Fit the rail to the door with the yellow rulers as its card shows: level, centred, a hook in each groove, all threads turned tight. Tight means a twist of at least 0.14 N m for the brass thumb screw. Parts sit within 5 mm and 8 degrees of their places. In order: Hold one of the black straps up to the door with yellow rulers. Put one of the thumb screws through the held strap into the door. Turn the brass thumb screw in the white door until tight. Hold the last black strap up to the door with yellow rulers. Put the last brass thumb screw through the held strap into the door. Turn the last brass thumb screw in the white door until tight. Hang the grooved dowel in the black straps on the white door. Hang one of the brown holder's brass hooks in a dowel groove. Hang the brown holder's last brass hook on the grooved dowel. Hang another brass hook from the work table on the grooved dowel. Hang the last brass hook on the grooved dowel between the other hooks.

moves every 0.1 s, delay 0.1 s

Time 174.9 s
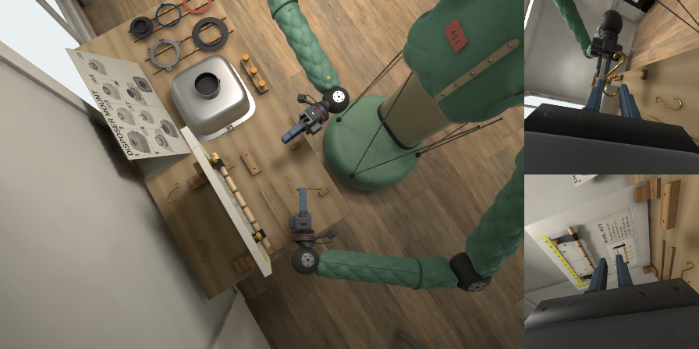C581 R516773317421505438508600497016e506748462 L531773278499514599514598487028e658771214

L488500511484492492500
L489500510484492492500
L489501510484492492500
L489501510484492492500
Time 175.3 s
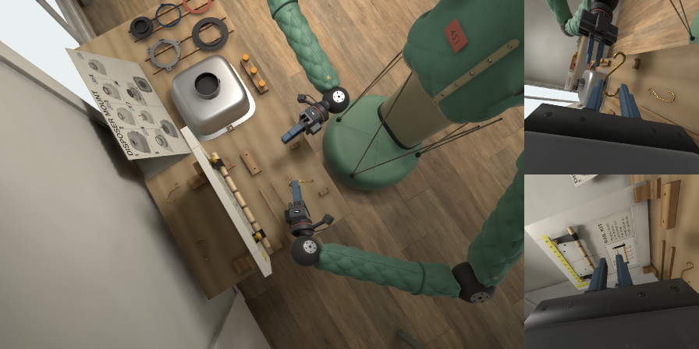C581 R516773316421505438508600497016e506749462 L526774282490537592529590467028e655764208

L489499510484492492500
L489499509484492492500
L489500509484492491500
L489500509484493491500
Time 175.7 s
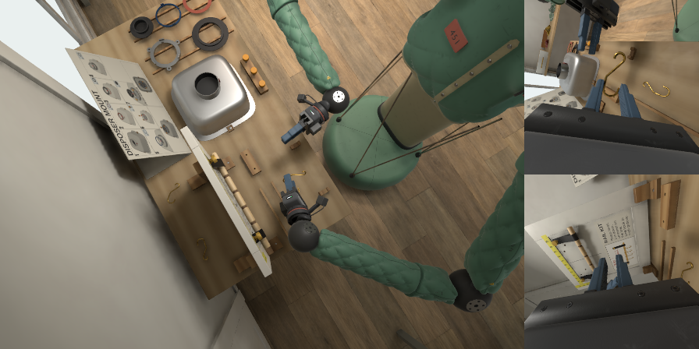C581 R516773317421505438508600497016e506749462 L520775286486559580544576452028e647757204

L489499509484493492500
L490499508484492492500
L491499508484492492500
L491499509484492492500
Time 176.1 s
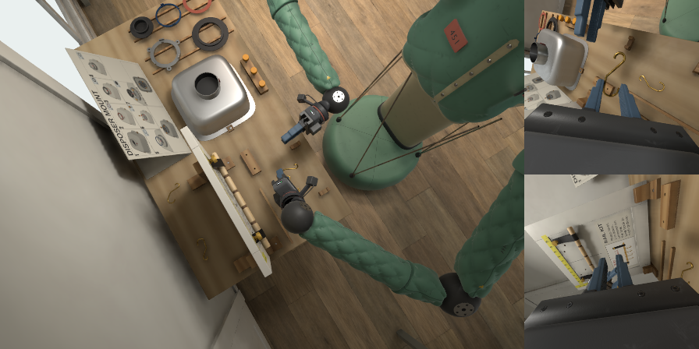C581 R516773317421505438508600497016e506749462 L515775290487577562558557442028e636751202

L491499508484492492500
L490498508484493491500
L490498507484493491500
L491498507484492492500
